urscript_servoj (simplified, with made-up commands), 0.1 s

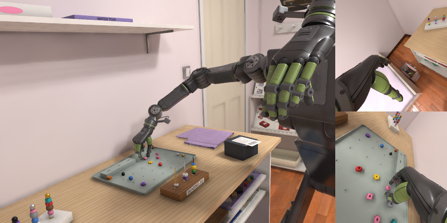R joints 36 82 -67 69 129 -30 -53, 424 -579 28, 0 0 -100, 98 22 0, 14, tips 15 26 125, 15 67 126, 6 44 74, -10 40 66, -21 39 59. L joints 81 42 -41 105 60 -110 43, 509 227 403, 0 0 -100, -100 0 0, 96, tips 15 12 123, 21 -106 124, 4 -106 125, -13 -107 122, -28 -104 102. Torso joints 441. Base. Camera 934 502 511, -51 -83 -22, -84 53 -7
right: servoj([0.6357, 1.4252, -1.1683, 1.2083, 2.2464, -0.5263, -0.9312])
right: rq_move(217)
right: set_thumb([0.015, 0.026, 0.125])
right: set_index([0.015, 0.067, 0.126])
right: set_middle([0.006, 0.044, 0.074])
right: set_ring([-0.010, 0.040, 0.066])
right: set_little([-0.021, 0.039, 0.059])
left: servoj([1.4140, 0.7267, -0.7108, 1.8247, 1.0518, -1.9210, 0.7482])
left: rq_move(0)
left: set_thumb([0.015, 0.012, 0.123])
left: set_index([0.021, -0.106, 0.124])
left: set_middle([0.004, -0.106, 0.125])
left: set_ring([-0.013, -0.107, 0.122])
left: set_little([-0.028, -0.104, 0.102])
set_torso([0.441])
set_base([0.000, 0.000, 0.0000])

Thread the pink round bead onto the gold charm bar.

right: servoj([0.7048, 1.4184, -1.2614, 1.1955, 2.2874, -0.5102, -0.9618])
right: rq_move(218)
right: set_thumb([0.015, 0.027, 0.125])
set_base([0.000, 0.000, 0.0001])
